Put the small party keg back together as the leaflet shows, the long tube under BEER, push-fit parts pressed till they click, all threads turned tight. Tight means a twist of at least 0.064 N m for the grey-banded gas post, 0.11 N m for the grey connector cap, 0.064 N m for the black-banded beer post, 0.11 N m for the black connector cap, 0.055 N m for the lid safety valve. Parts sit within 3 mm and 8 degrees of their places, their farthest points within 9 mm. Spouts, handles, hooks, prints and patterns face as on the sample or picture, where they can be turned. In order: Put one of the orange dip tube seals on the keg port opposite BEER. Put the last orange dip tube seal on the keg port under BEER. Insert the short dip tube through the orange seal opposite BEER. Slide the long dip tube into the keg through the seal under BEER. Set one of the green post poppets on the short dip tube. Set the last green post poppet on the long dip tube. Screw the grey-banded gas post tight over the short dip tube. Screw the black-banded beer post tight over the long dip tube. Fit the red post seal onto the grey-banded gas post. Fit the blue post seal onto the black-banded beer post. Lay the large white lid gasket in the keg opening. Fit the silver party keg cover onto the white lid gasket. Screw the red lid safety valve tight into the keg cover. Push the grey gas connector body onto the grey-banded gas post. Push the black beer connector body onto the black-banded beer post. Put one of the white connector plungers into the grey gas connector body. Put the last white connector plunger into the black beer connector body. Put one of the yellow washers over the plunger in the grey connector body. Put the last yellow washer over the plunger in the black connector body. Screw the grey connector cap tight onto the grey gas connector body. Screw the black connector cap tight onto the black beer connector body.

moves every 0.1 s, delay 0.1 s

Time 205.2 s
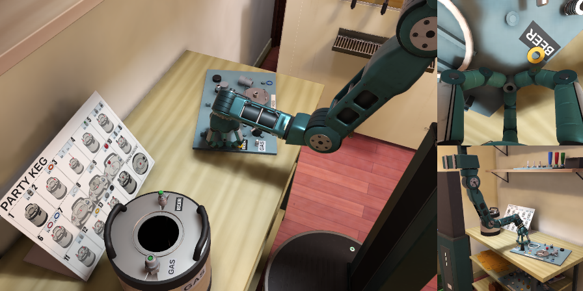C547 R503723460500600500504500400012t500485636i513507636m489506636e565663415

R499500488t500511492i484492487m513493489
R499500487i485493488m512493490
R499500485i485493488
R498500484i483491486m514492488
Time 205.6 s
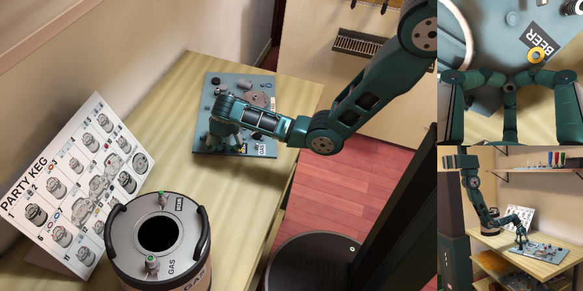C547 R503723455501600500505500400012t500485636i513507636m489506636e565663413

R498500483500499500500t500510493i485493488m512494491
R499500482i485493488m512494491
R499500482i485493488m512494491
R499500482
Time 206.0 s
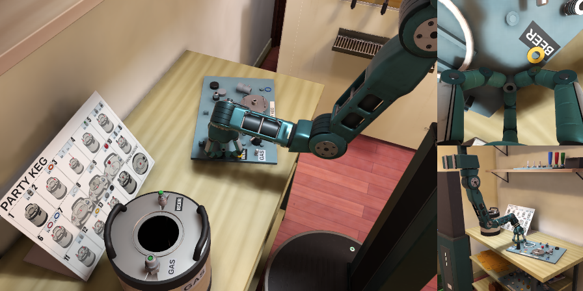C547 R502723448501600500506500400012t500485636i513507636m489506636e567664411

R498500482
R498500483500499500500
R498500483t500512491i483492486m514493489
R499500484t500510492i485493488m512494491
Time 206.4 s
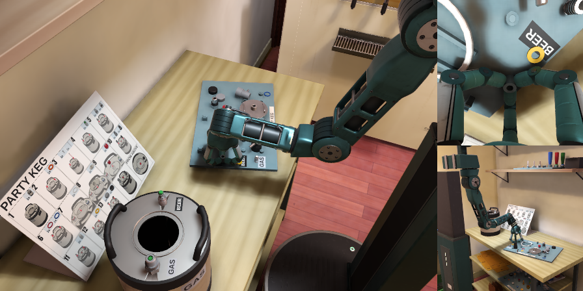C547 R502723441501600500507500400012t500485636i513507636m489506636e567664409

R499500485i485493488m512494491
R499500486i485493488m512494491
R499500487i485493488m512494491
R499500489t500511492i484492487m513493490
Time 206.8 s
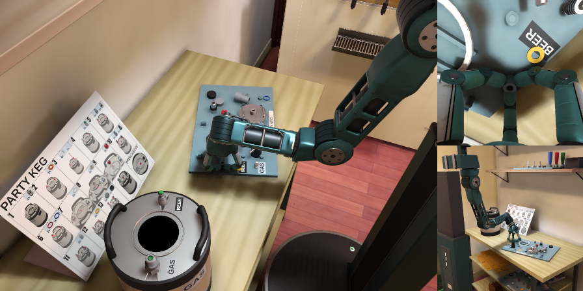C547 R501723435501600500507500400012t500485636i513507636m489506636e568664407

R499500491t500513491i482491485m515492489
R499500492t500514489i480490483m517491486
R499500493500499501500t500515489i480490482m518491486
R499500495i479490482m518491486
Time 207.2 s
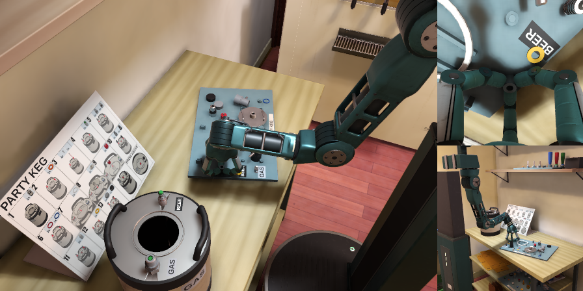C547 R501723432501600500507500400012t500485636i513507636m489506636e568664406

R500500496500500500500t500513490i481491484m516492488
Rt500514489i480490483m517491486
Ri479490482m518491486
R499500499t500513490i481491484m516492488
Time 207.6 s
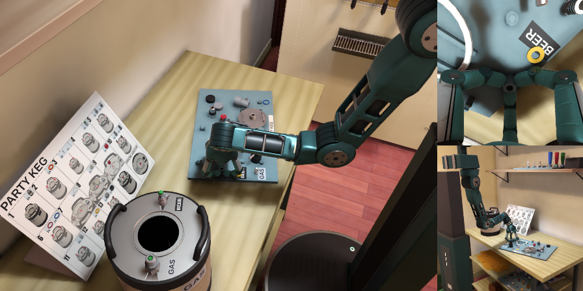C547 R501723430500600500507500400012t500485636i513507636m489506636e568664406

Rt500512491i483492486m514493490
Rt500511492i484493487m513494491
Rt500509494i486494490m511495493
Rt500503498i495498497m504498498
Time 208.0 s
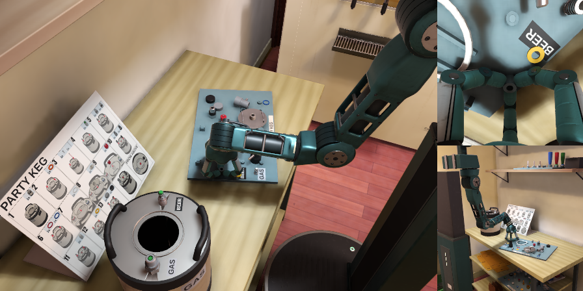C547 R501723430500600500507500400012t500485636i513507636m489506636e568664406

R500500500t500499500i501500500m499500500
Rt500498500
Rt500498500i502501500m498501500
Rt500498500i502501500m498501500
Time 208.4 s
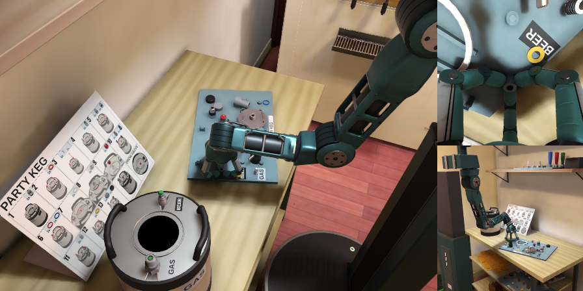C547 R501723430500600500507500400015t500483636i514508637m488507636e568664406

Rt500495500i505503500m493504500
Rt500494500i506503500m492505500
hold
hold
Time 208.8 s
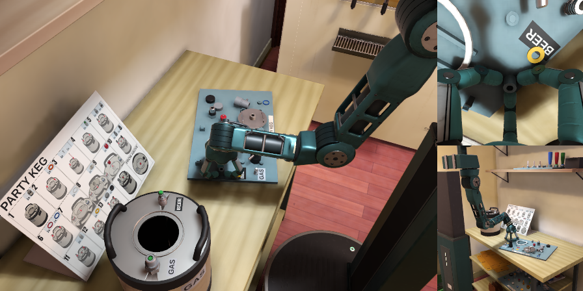C547 R501723430500600500507500400028t500477636i519511637m481511636e568664406

hold
hold
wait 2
R500498500
R499487502
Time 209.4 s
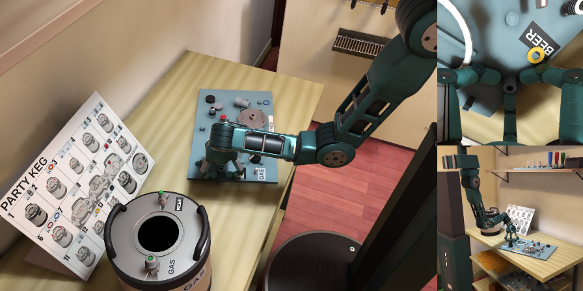C547 R501723430500600500507500400031t500476636i521512637m479512636e568664406

R497477508500499500500
R491475524500498500500
R485480541500497500500
R483484554500496500500
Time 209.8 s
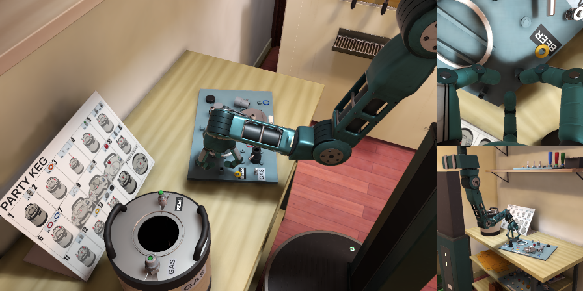C547 R498714439500600500510500400031t500476636i521512637m479512636e564663409

R484486561500495500500
R488487563500495500500
R492487564501496500500
R497487564501496500500
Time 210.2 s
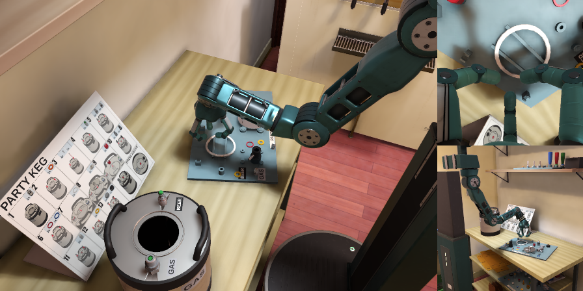C547 R492709464501600500516500401031t500476636i521512637m479512636e555658420

R500488563501496500500
R503490559501496501500
R504494553501496501500
R504505536
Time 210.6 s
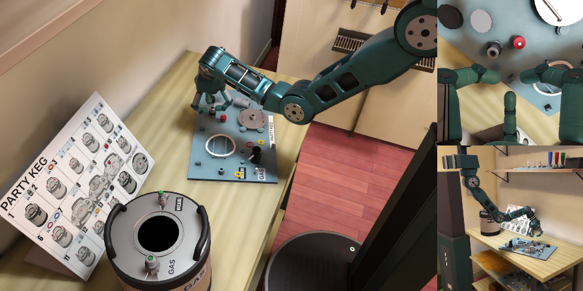C547 R492705489500600500522500402031t500476636i521512637m479512636e550651433

R503515519500499500500
R502514505
R500506501
hold
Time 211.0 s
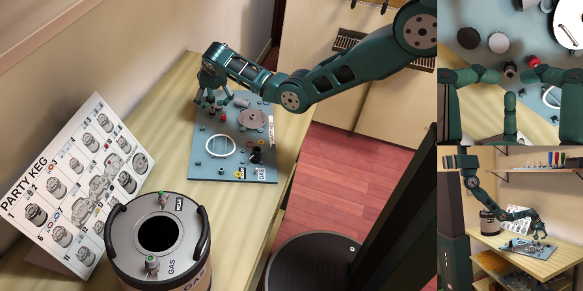C547 R493709494501600500523500403031t500476636i521512637m479512636e549649436

hold
hold
hold
hold
hold
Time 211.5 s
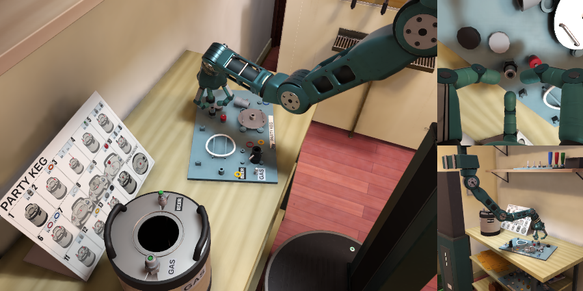C547 R493709494500600500523500403031t500476636i521512637m479512636e549649436

hold
R499509500500496501500
R499519499500493501500
R500522499500494500500
R500517500500497500500
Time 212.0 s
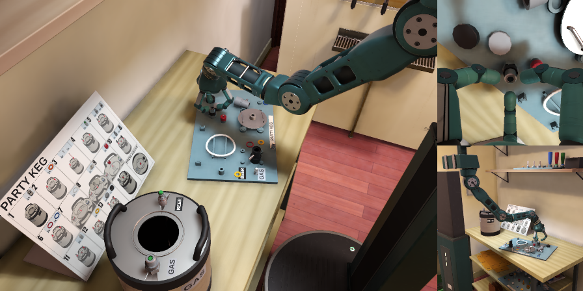C547 R493715493500600500529500404031t500476636i521512637m479512636e550649436

R500510500
hold
hold
hold
Rt500506500i495497499m504498500
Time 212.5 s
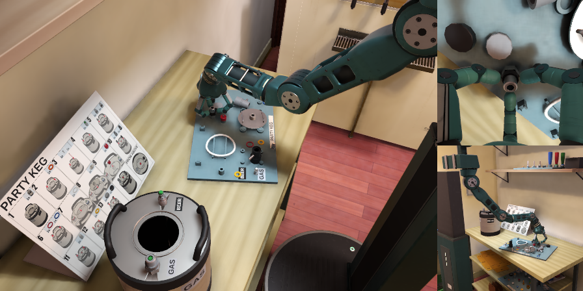C547 R493718493500600500530500405031t500476636i521512637m479512636e550649436

Ri495497499
Ri496497500m504498500
Rt500503500i496498500m504498500
Rt500503500i496498500m504498500
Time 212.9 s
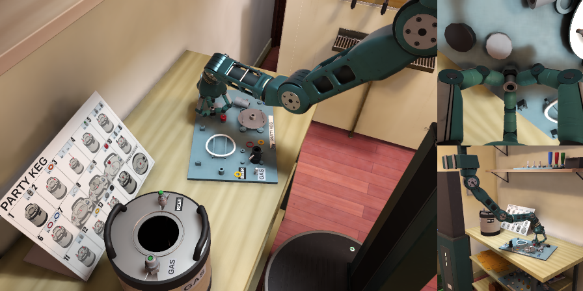C547 R493718493500600500530500405020t500482636i515509636m484509636e550649436

Rt500503500i496498500m504498500
Rt500499500i501500500m504498500
Rt500499500i499500500m501500500
Rt500503498i495497497m504498497
